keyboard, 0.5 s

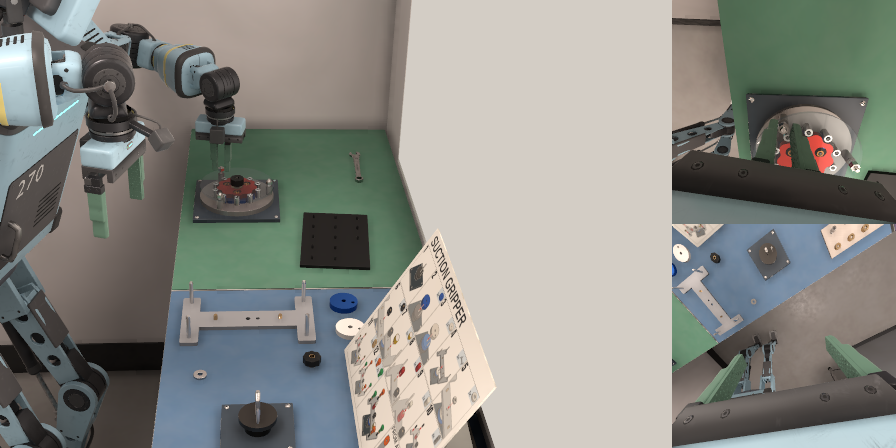R -289 657 1167, 0 100 0, -23 0 -97, 110. L -235 981 1978, 0 100 0, 99 0 -11, 18. Base. Camera 1047, 2 50 87, 100 -4 0

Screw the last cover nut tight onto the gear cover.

L> q1 x18
